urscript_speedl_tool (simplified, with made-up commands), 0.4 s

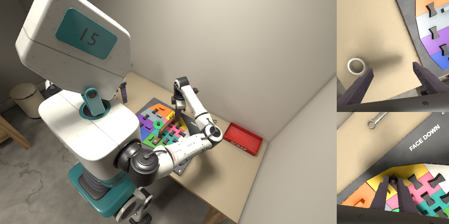R 96 826 667, 0 100 0, 11 0 -99, 21. L -248 745 744, 0 100 0, 62 0 -78, 100. Base. Camera 882, 4 76 64, 100 -5 0

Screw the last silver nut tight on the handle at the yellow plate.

right: speedl(in_tool([-0.001, 0.000, -0.001, 0.01, 0.00, -2.18]), a=5)
right: rq_move(213)
left: speedl(in_tool([0.000, 0.000, 0.000, 0.00, 0.00, 0.00]), a=5)
left: rq_move(55)
set_base([0.000, 0.000, 0.000])
